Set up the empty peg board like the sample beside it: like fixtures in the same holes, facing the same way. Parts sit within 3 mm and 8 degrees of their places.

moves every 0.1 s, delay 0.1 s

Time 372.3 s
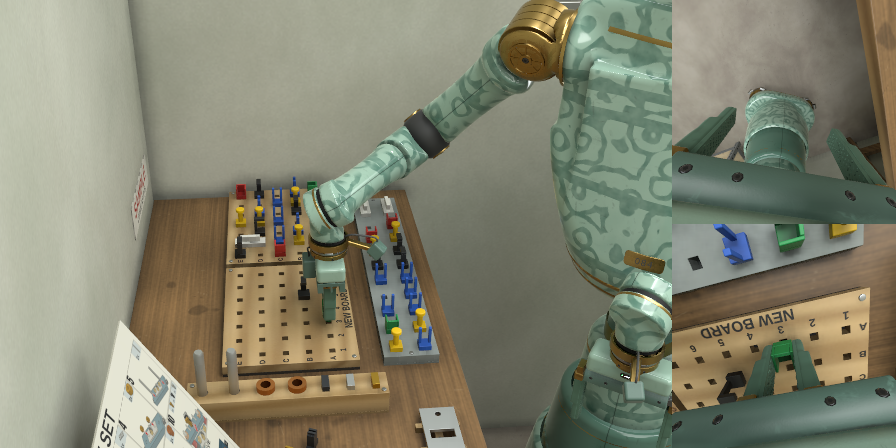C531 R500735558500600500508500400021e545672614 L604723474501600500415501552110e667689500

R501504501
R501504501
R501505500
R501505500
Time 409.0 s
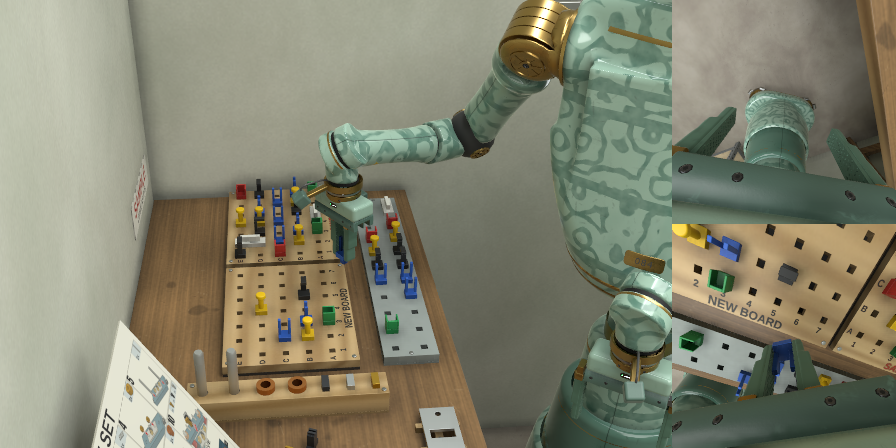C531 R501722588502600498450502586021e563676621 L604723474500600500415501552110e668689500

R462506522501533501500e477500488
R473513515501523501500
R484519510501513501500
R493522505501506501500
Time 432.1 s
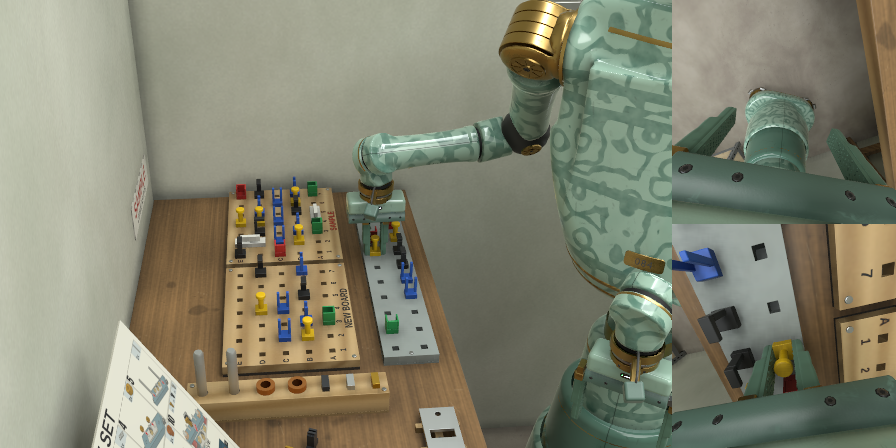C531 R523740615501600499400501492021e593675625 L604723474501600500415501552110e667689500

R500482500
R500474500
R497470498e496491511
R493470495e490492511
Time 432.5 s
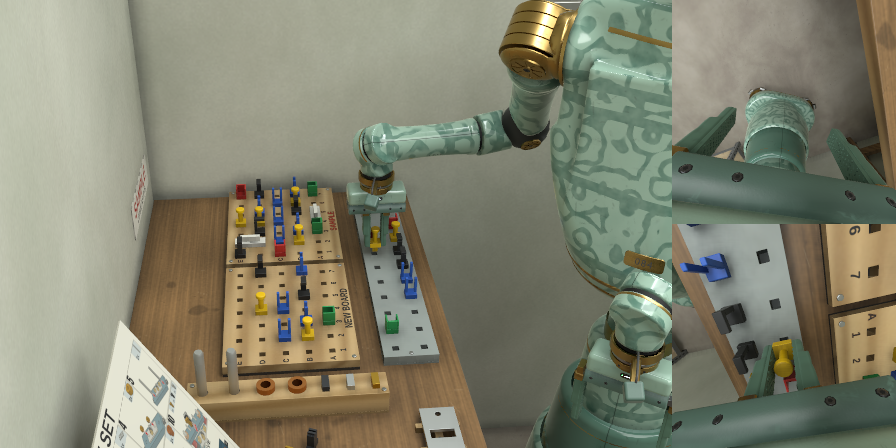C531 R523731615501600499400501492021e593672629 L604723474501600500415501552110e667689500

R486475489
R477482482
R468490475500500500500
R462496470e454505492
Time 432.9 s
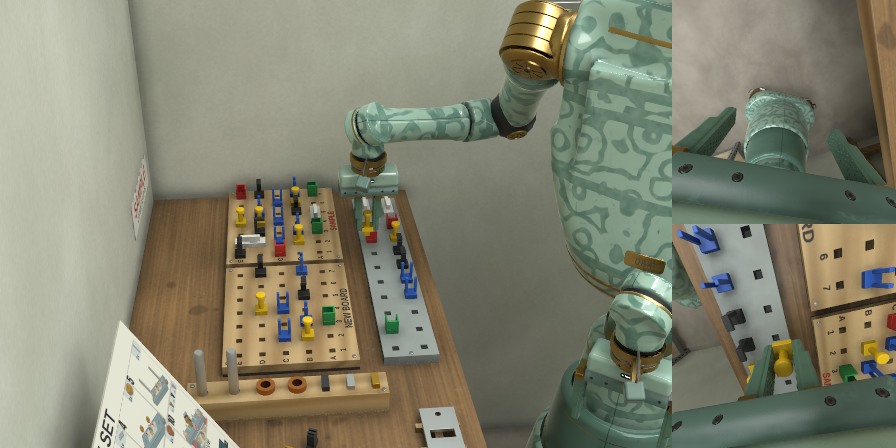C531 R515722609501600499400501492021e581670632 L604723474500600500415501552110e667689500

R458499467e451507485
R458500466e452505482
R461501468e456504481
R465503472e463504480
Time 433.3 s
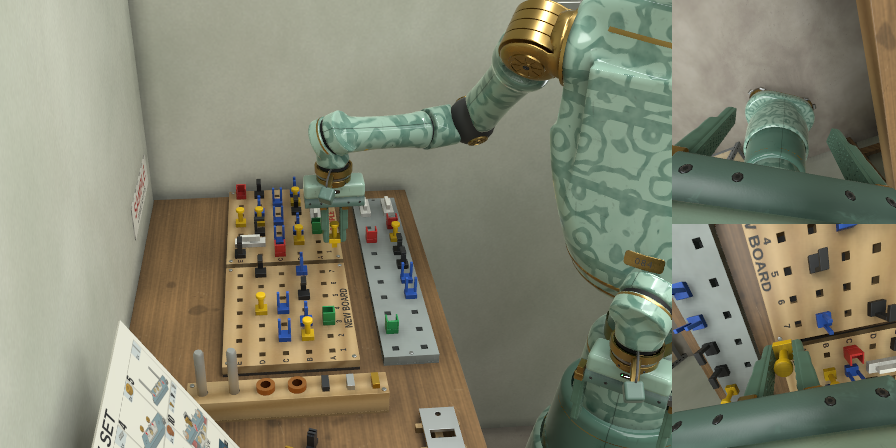C531 R498722595501600499400501492021e561672625 L604723474500600500415501552110e668689500

R473508478
R482514485
R490520492
R497523497
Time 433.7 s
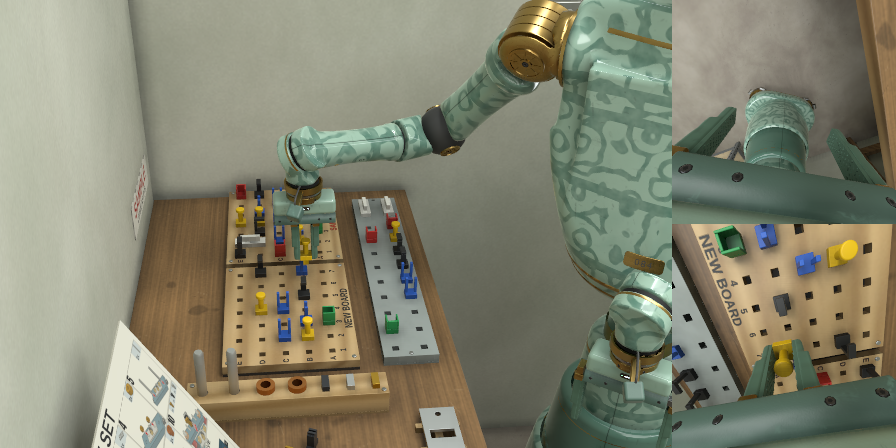C531 R488726587501600499400501492021e552674617 L604723474501600500415501552110e667689500

R500521499
R501514500
R501507500
hold
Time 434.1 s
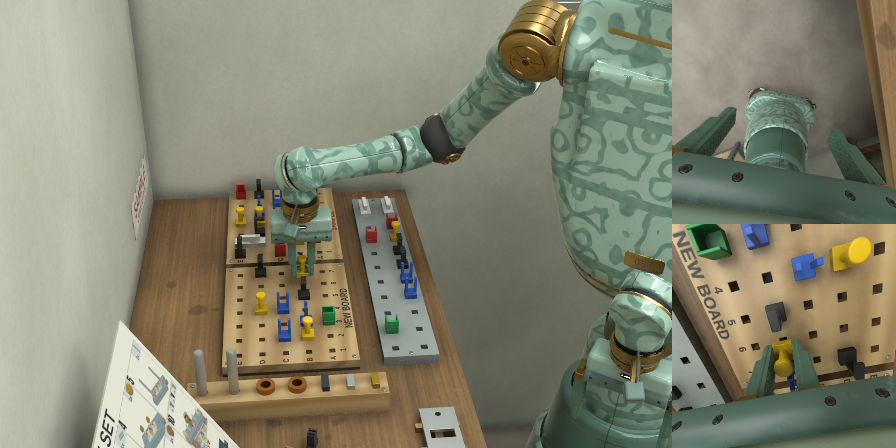C531 R487734587501600499400501492021e553676616 L604723474501600500415501552110e667689500

hold
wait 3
R500501500
R500502500
R501503500
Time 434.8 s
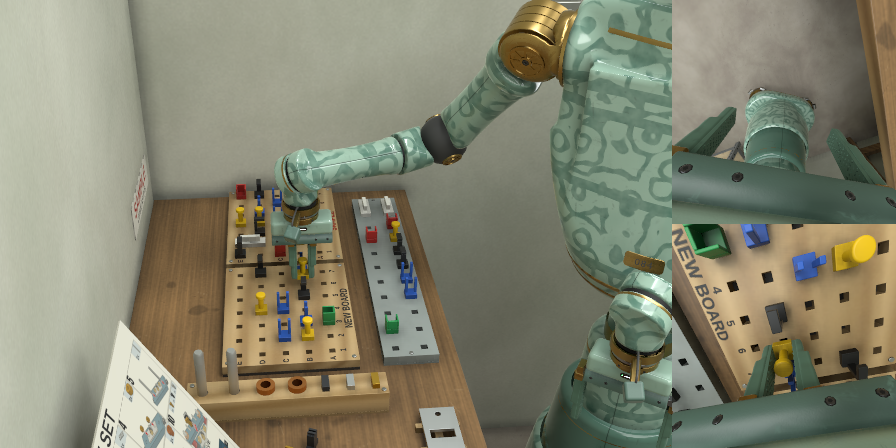C531 R487735586501600499400501492021e553676615 L604723474501600500415501552110e667689500

R501503501
R501503501
R501503500
R501504500
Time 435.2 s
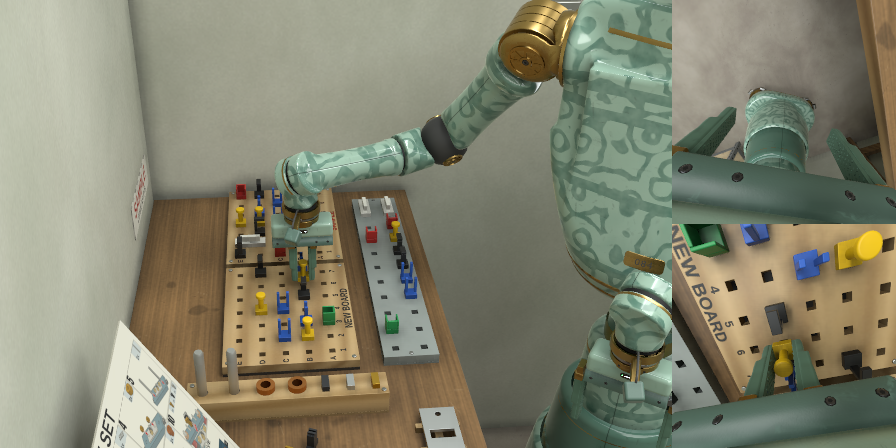C531 R487736587501600499400501492021e554676615 L604723474500600500415501552110e667689500

R501506500
R501507500
R500506500
R500504500
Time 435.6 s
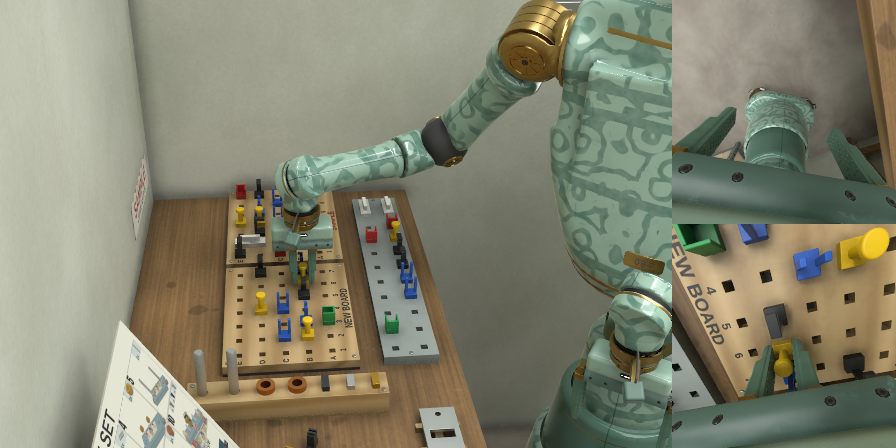C531 R487738587501600499400501492021e554677614 L604723474501600500415501552110e667689500

R500503500
hold
hold
R500501500500500500510
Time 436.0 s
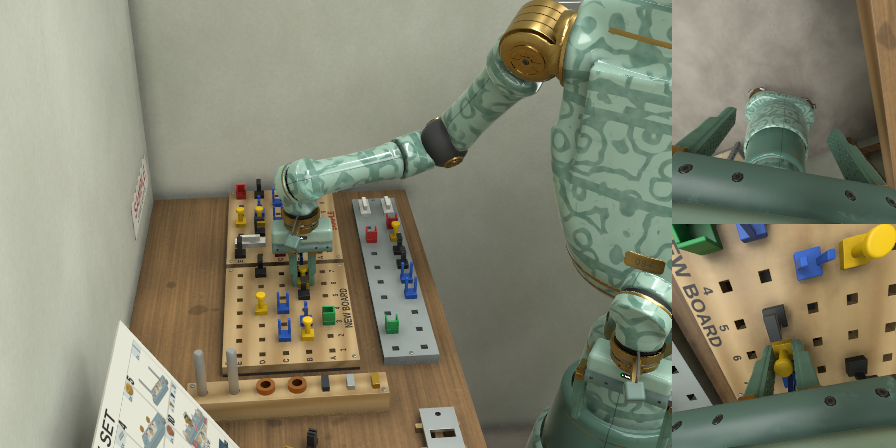C531 R487739587501600499400501492021e554677614 L604723474500600500415501552110e667689500

R500501500500500500506
hold
hold
R501498500
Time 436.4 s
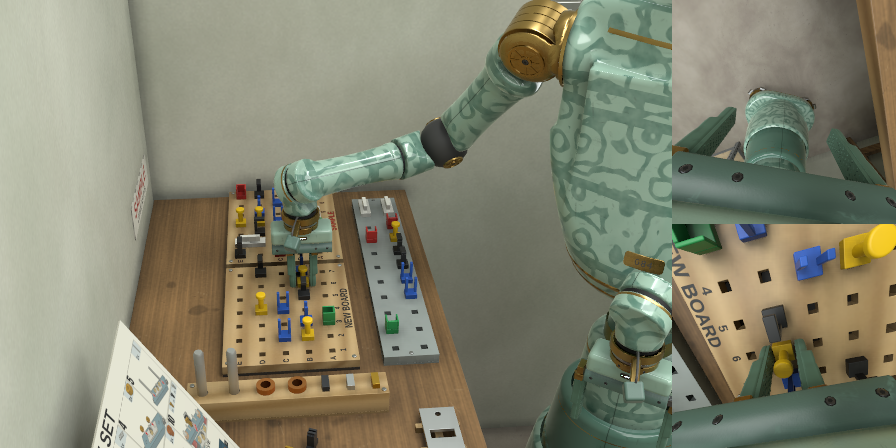C531 R487739587501600499400501492027e554677614 L604723474501600500415501552110e667689500

R500491500e501500500
R500482500e500498502
R500472500
R501467500500500500507
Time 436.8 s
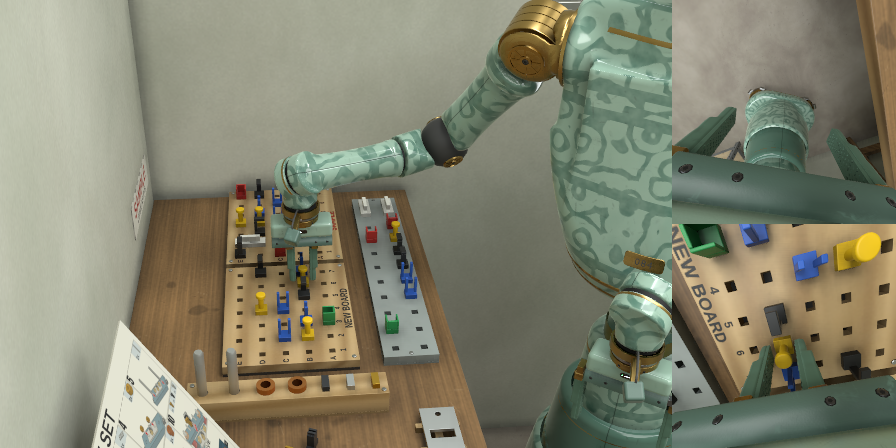C531 R487733587501600499400501492027e554676616 L604723474501600500415501552110e667689500

R505473496
R511483490
R522492481e509503502
R532497473e515507499
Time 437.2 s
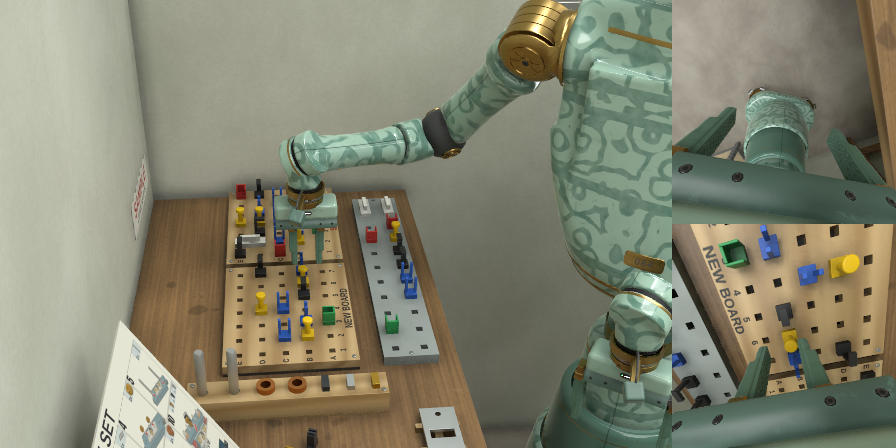C531 R492724583501600499400500492034e555674618 L604723474501600500415501552110e667689500

R541500466e518508498
R546500462e517508498
R549500459e515509495
R547500460e513510492
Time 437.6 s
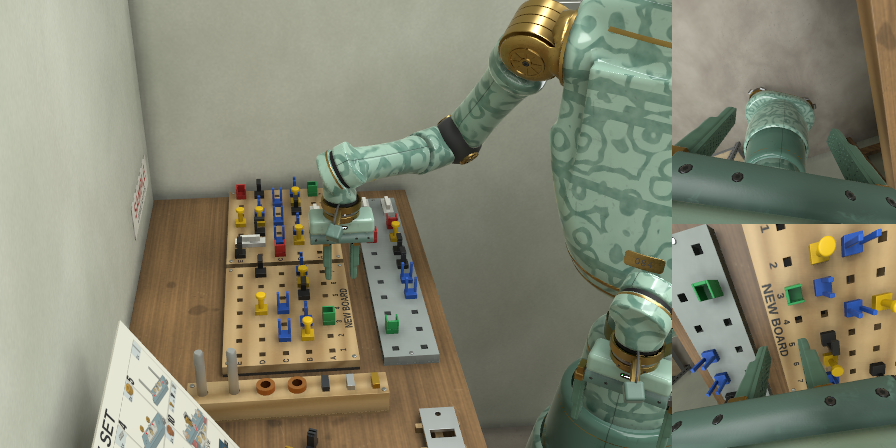C531 R510724567500600499400500492034e562678617 L604723474501600500415501552110e667689500

R543502464e512510490
R537504468e511509488
R527508477e510508489
R517511486
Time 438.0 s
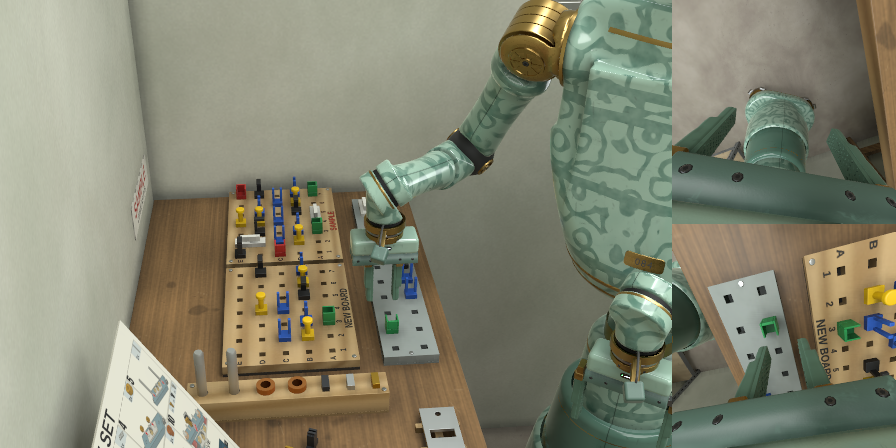C531 R526726554501600500400501492034e567682613 L604723474500600500415501552110e667689500

R508519494
R502524498500500500500
R501525500
R500521500
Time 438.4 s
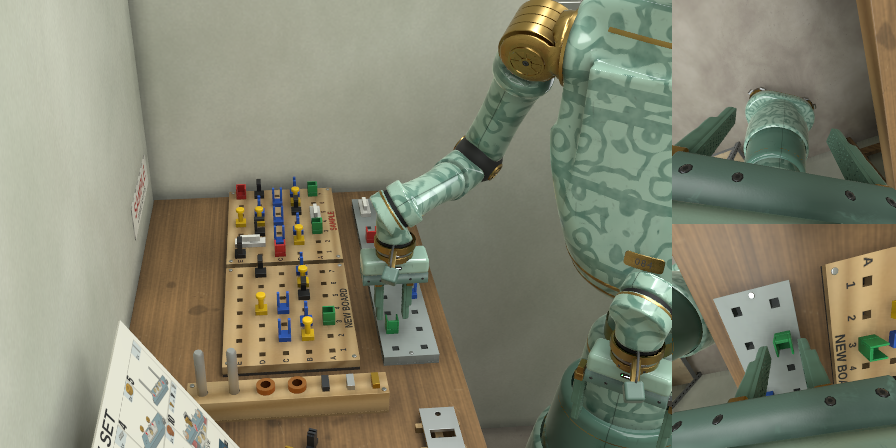C531 R528735552501600500400501492034e570683611 L604723474501600500415501552110e667689500

R500514500
R500509500
hold
hold
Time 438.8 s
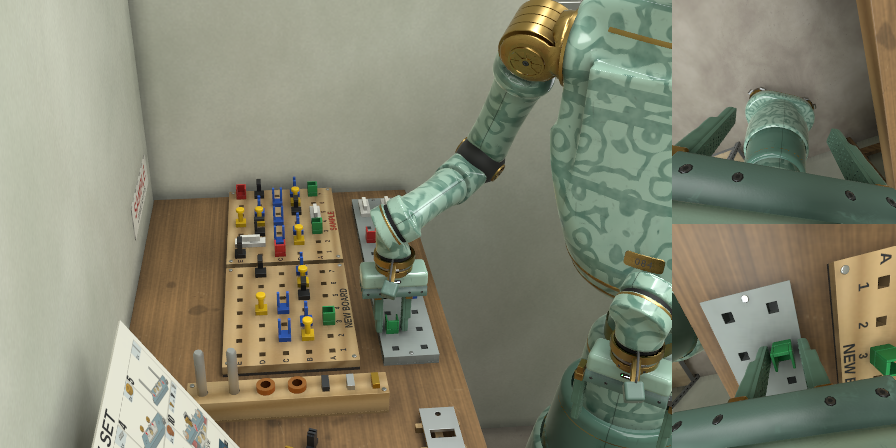C531 R528740552501600500400501492034e571684611 L604723474500600500415501552110e667689500

R501500500
hold
R500500501500500500466
hold
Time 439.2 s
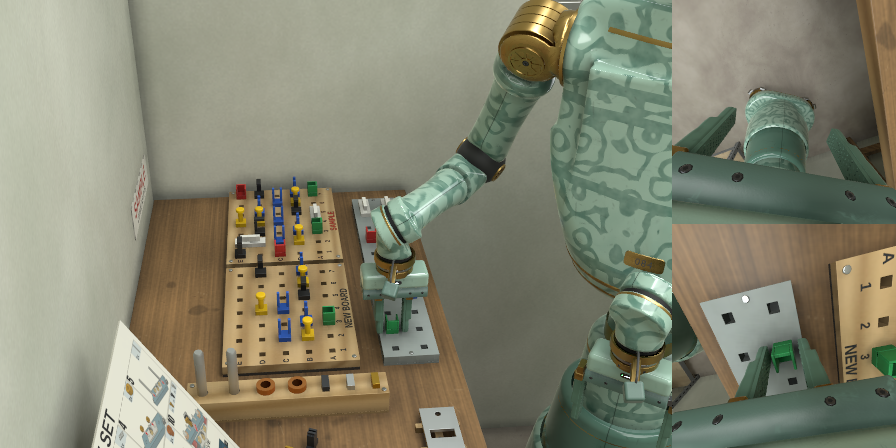C531 R528740552501600499400501492029e571684611 L604723474501600500415501552110e667689500

R500499500
hold
hold
R500494500
R500487500e501501499
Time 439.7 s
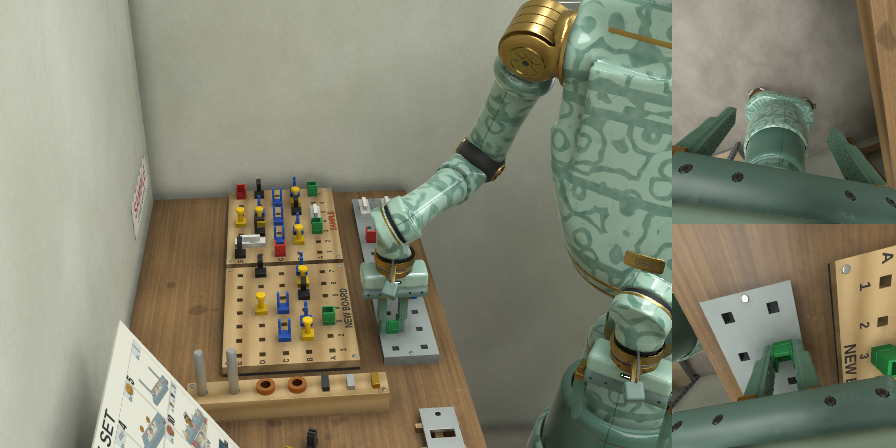C531 R528739552501600500400501492021e571684611 L604723474501600500415501552110e667689500

R500478500
R500471500
R496469504500496500500
R493473510500490500500
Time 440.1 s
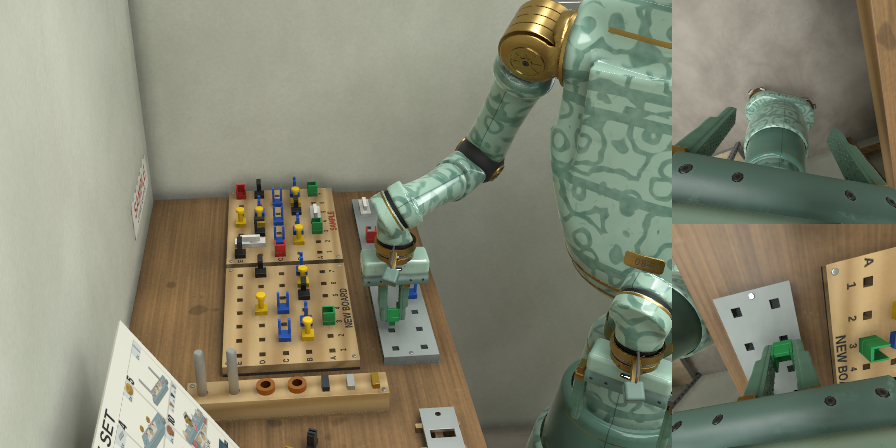C531 R528729552501600499400501492021e568683612 L604723474501600500415501552110e667689500

R487479520500481500500e486486518
R481487529500472499500e490485521
R475493536500464499500e494484521
R472498541500460500500e498485520
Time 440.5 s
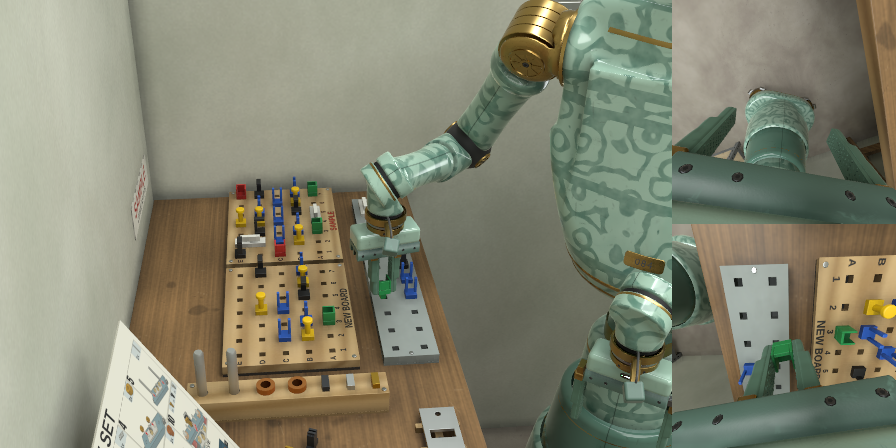C531 R521722562501600499408501461021e564677620 L604723474501600500415501552110e667689500

R470500543500457501500e500486518
R470500543500457501500e500488515
R470499544500456501500e499489512
R472500543500457501500e498491509
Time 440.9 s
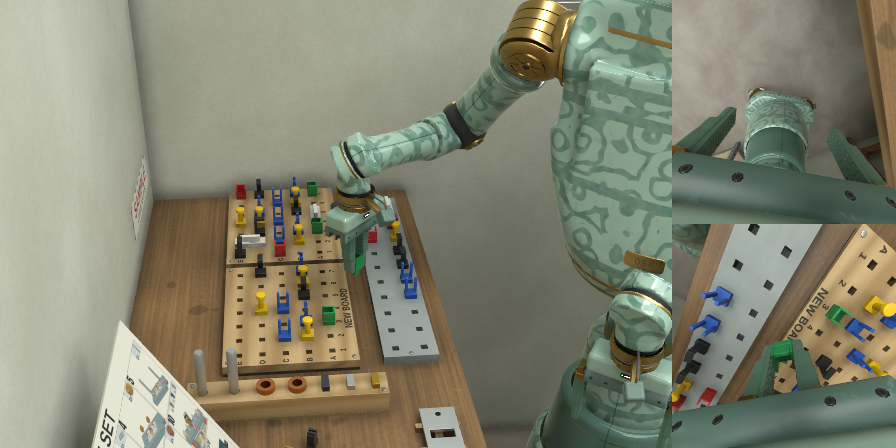C531 R508722580502600498447500415021e564671627 L604723474500600500415501552110e668689500

R474503539500461501500e497494506
R477506533501466501500e496497502
R484512524501475501500
R490517515500484501500
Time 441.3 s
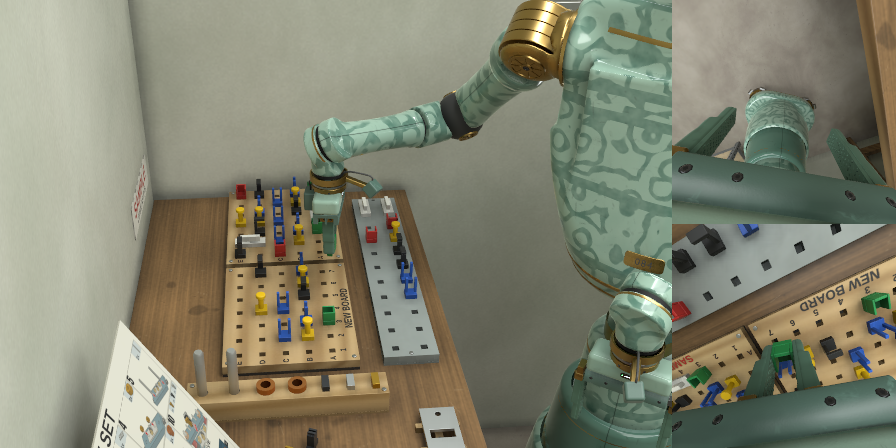C531 R498723595501600499498499400021e562669628 L604723474500600500415501552110e667689500

R496522506500493500500
R500523501
R501517500
R500510500
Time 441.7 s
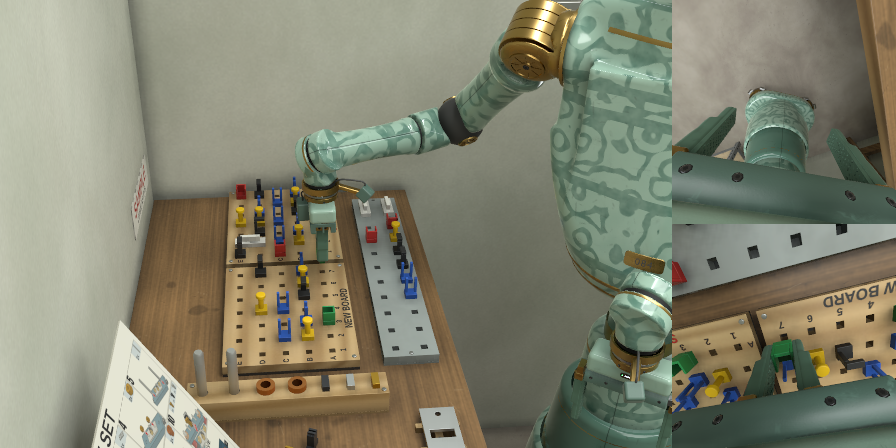C531 R496732598501600499507499400021e563672626 L604723474501600500415501552110e667689500

R500504500
hold
hold
hold
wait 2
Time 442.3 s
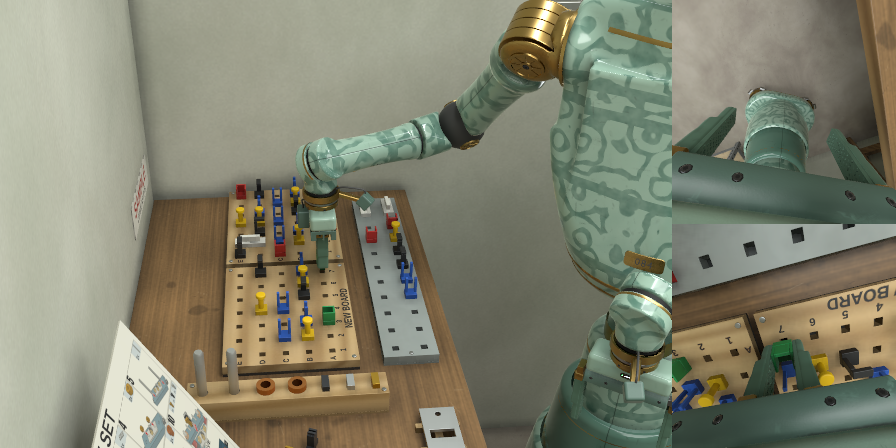C531 R496734598501600499507499400021e563673625 L604723474501600500415501552110e667689500

R500501500
R500502500
R500503500
R501503500
R501503500
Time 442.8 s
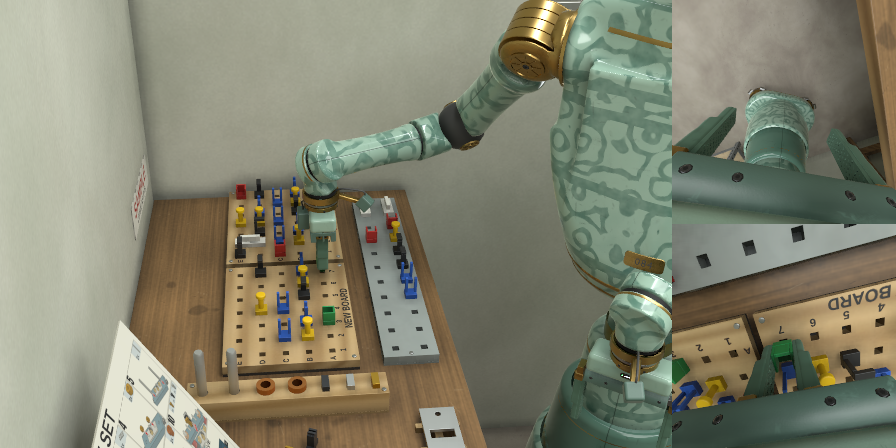C531 R496735598501600499507499400021e563673625 L604723474501600500415501552110e667689500

R501503500e502503496
R501504500e502504496
R501506500
R501507500
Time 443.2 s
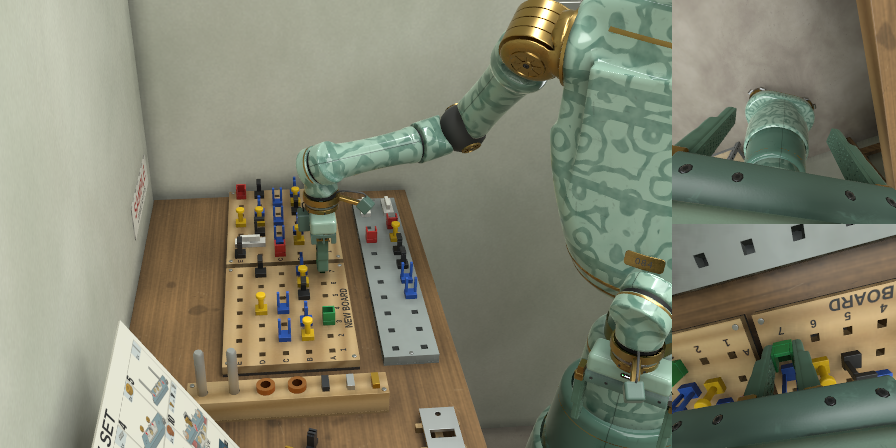C531 R496737598501600499507499400021e564674623 L604723474501600500415501552110e667689500

R500505500
R500504500
R500503500
hold
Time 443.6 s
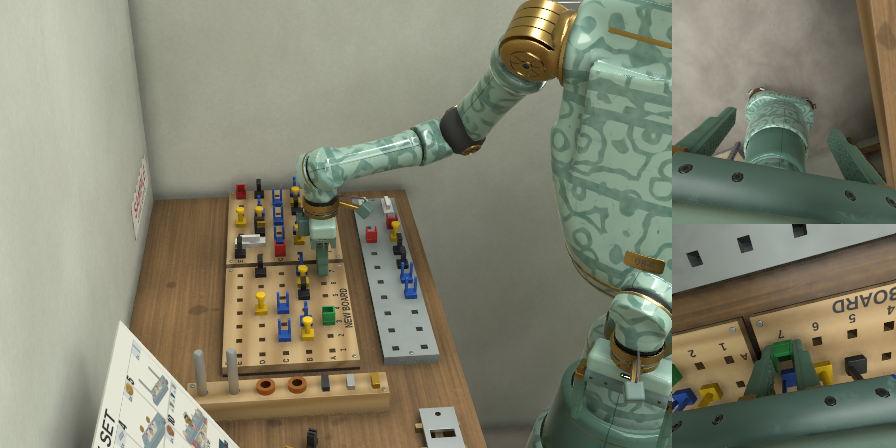C531 R496739598501600499507499400021e563675623 L604723474500600500415501552110e667689500

hold
R500501500500500500510
R500501500500500500506
R500500500
hold
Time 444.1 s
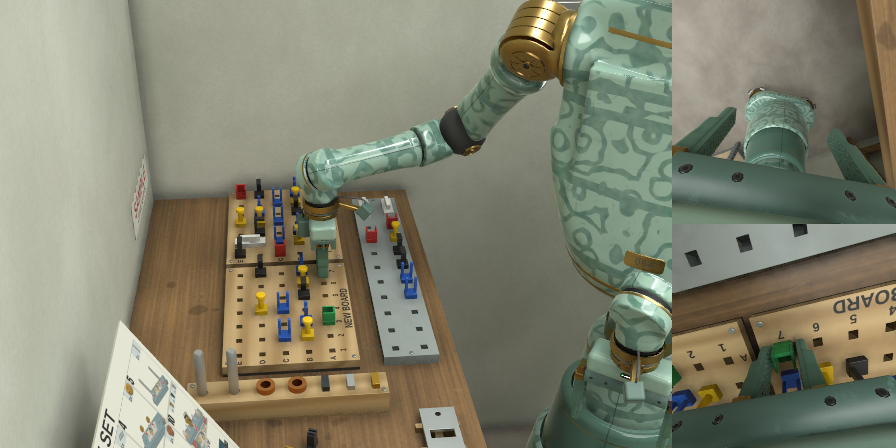C531 R496739598501600499507499400027e563675623 L604723474501600500415501552110e667689500

R501498500
R500491500
R500482500
R500472500
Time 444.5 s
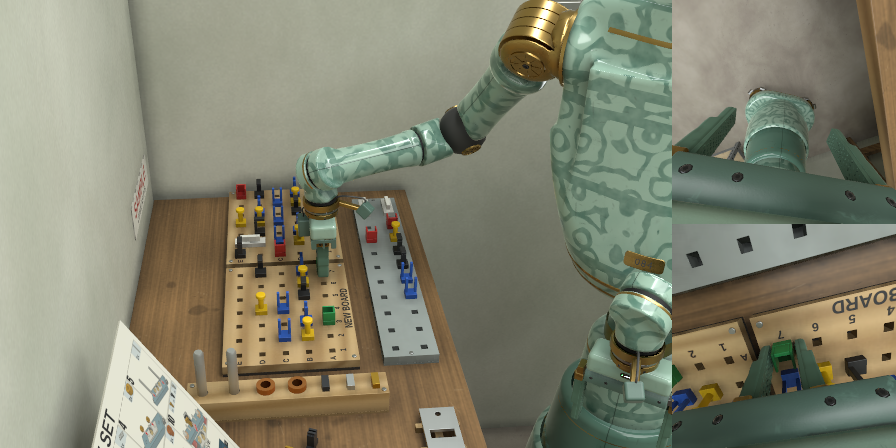C531 R496737597501600499507499400027e563673624 L604723474501600500415501552110e667689500

R501467500500500500507e498490511
R505473498
R511483495
R523492489
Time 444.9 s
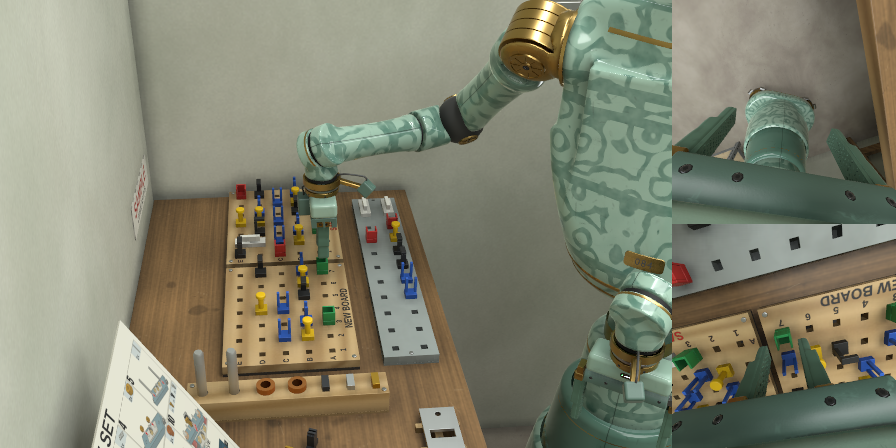C531 R498725597501600499507499400034e563670628 L604723474501600500415501552110e667689500

R533498485
R543500481e529504503
R548500479e533505501
R550500478e533504501
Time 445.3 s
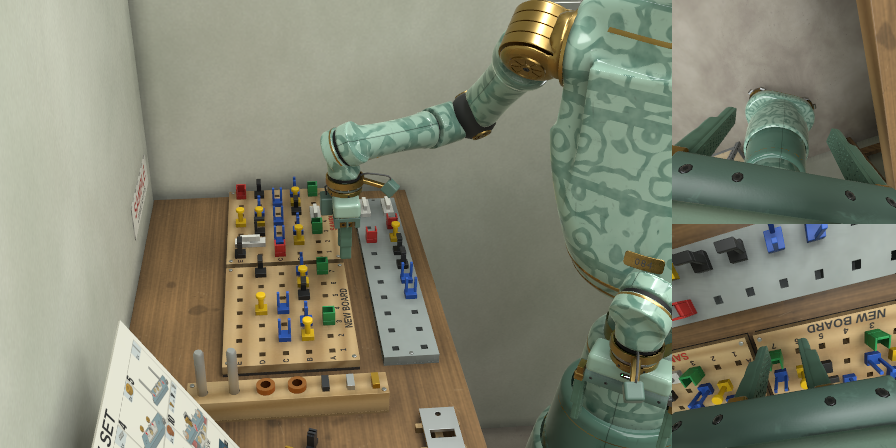C531 R512724590501600499507499400034e574671630 L604723474501600500415501552110e667689500

R550501478e532502500
R545502479e529502498
R539504482e526503496
R527507487e520504494
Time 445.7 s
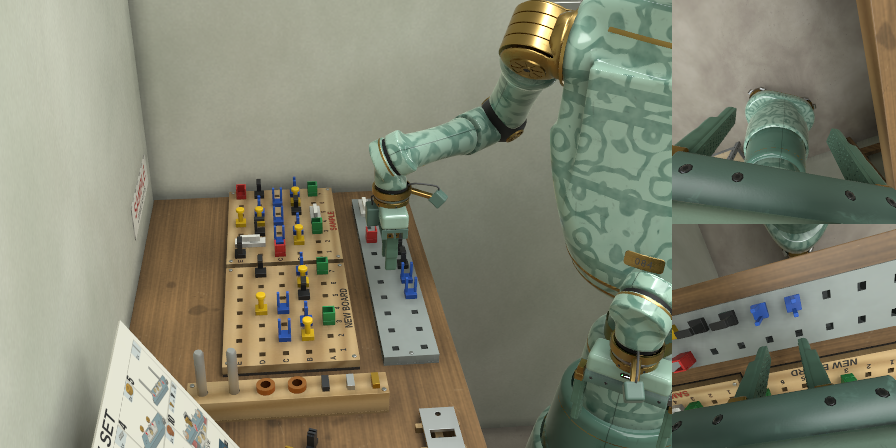C531 R532725581500600499507499400034e587672629 L604723474501600500415501552110e667689500

R517511492
R508518496
R503525499
R500525500
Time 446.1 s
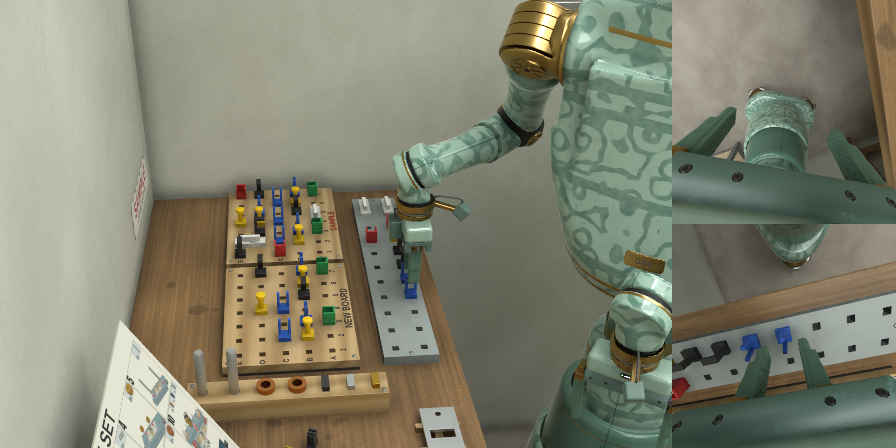C531 R538731578501600500507499400034e592674627 L604723474500600500415501552110e668689500

R500521501e505505493
R500515500
R500509500
R500504500
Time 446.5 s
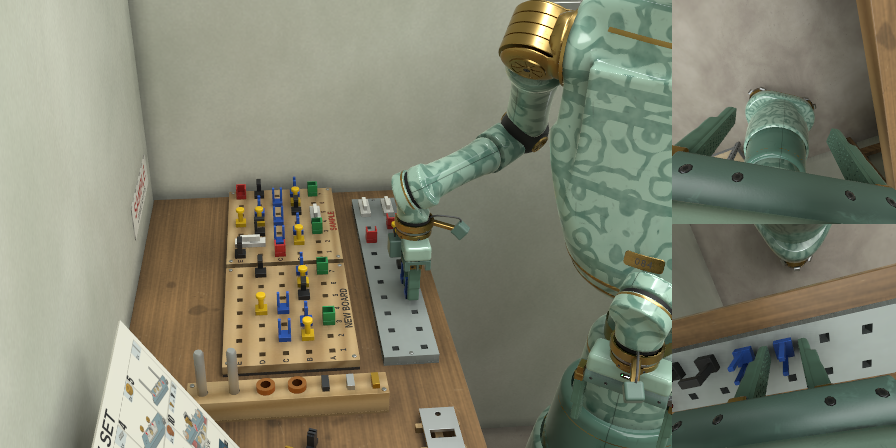C531 R538739578501600499507499400034e593675625 L604723474501600500415501552110e667689500

hold
hold
R500499500500500500466
hold
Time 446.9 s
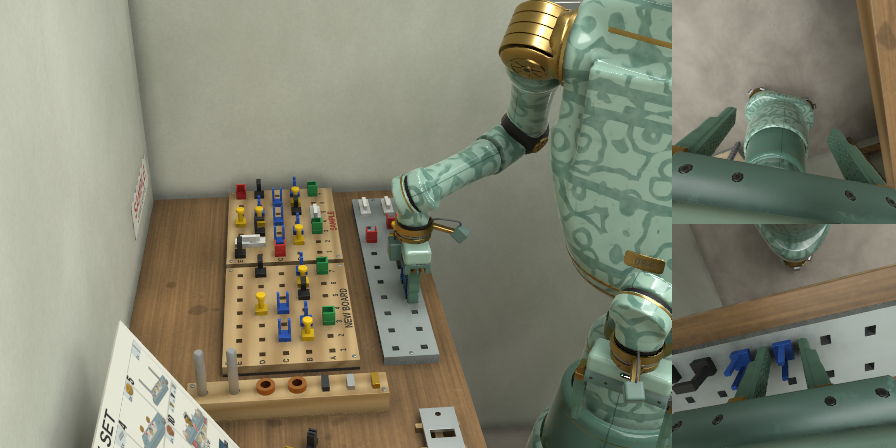C531 R538740578501600499507499400026e593675625 L604723474500600500415501552110e667689500

hold
hold
R500499500
R500494500
R500487500500500501500
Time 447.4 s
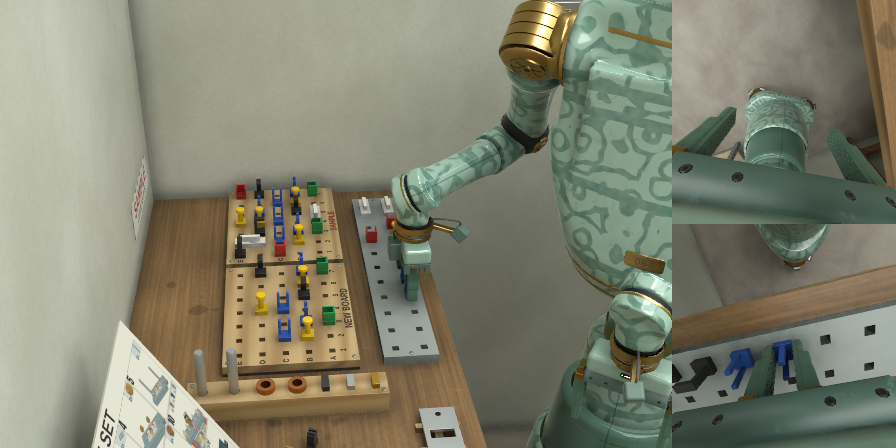C531 R538739578501600499507499400021e593675625 L604723474501600500415501552110e667689500

R500478500
R499471500e496496506
R494469500500504499500e490499504
R485473500500510499500
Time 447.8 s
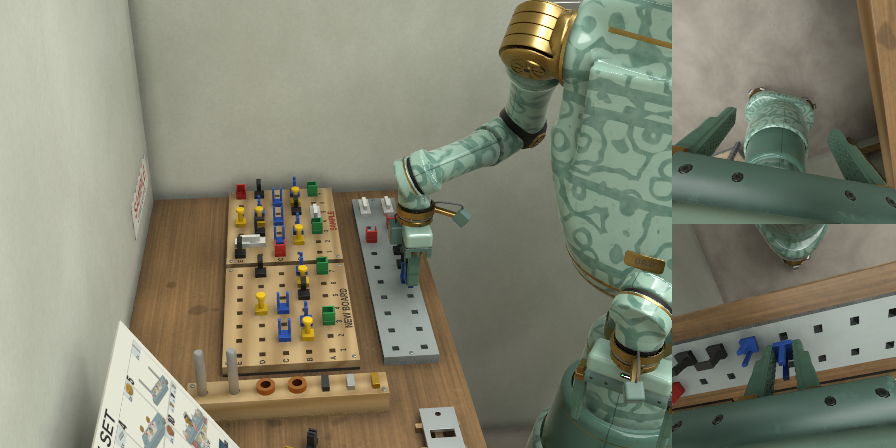C531 R537728578500600499505499400021e591674627 L604723474501600500415501552110e667689500

R470480499500519500500
R456487498500528500500
R444493497500536500500e451509484
R437497496500540500500e449509479
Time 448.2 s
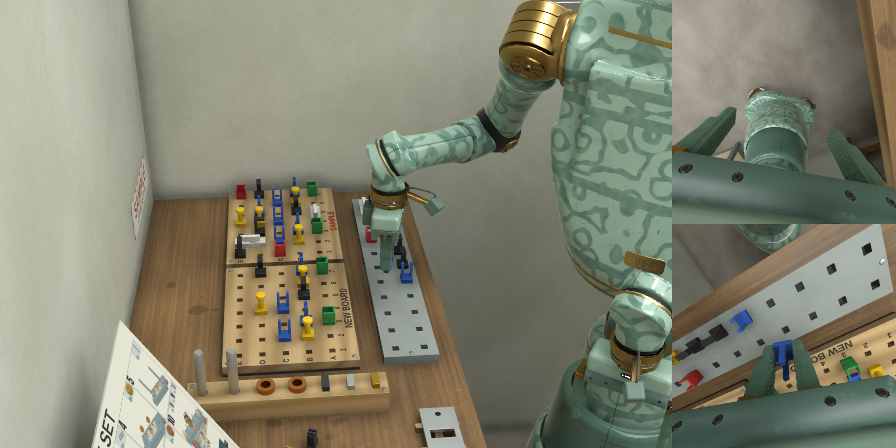C531 R520722578501600499468499405021e575676624 L604723474500600500415501552110e667689500

R433499496501543501500e448506475
R434500497501543501500e450502474
R433500498500544501500e452498471
R434500497500543501500e454496468
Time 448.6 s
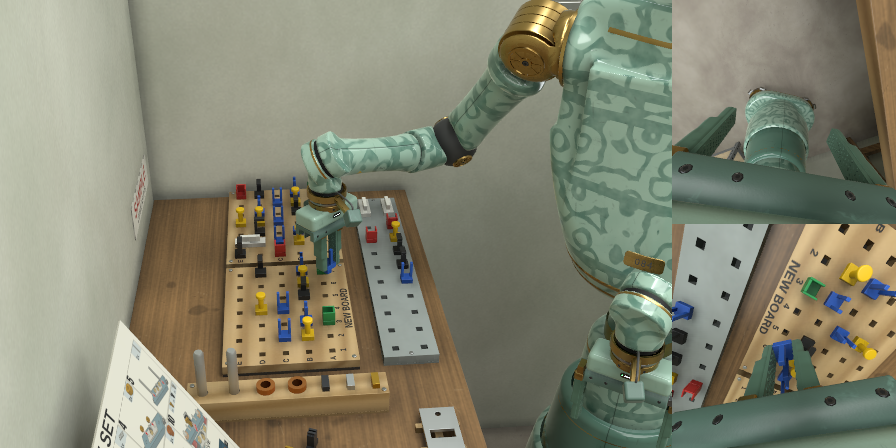C531 R492722576502600499419501442021e553677613 L604723474500600500415501552110e667689500

R440502497501539501500e458494467
R449506498501534501500
R464512499501524502500
R478518499500514502500
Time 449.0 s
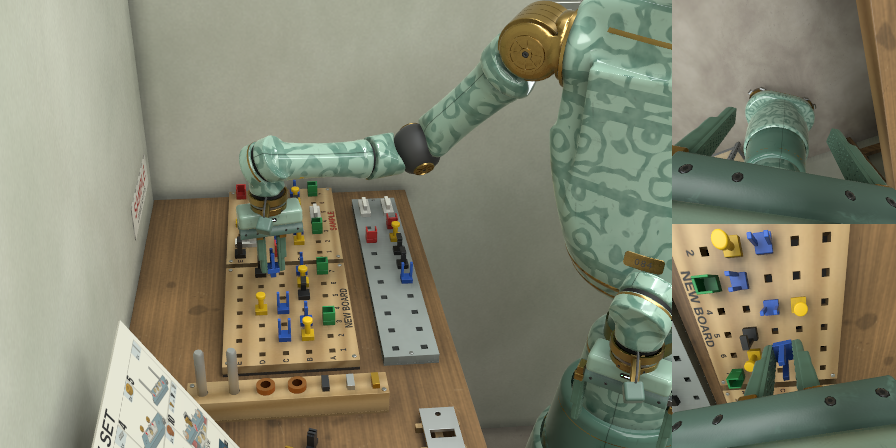C531 R471724575502600499401502486021e538674601 L604723474501600500415501552110e667689500

R490523499500507501500
R497524500
R501519500
R501511500
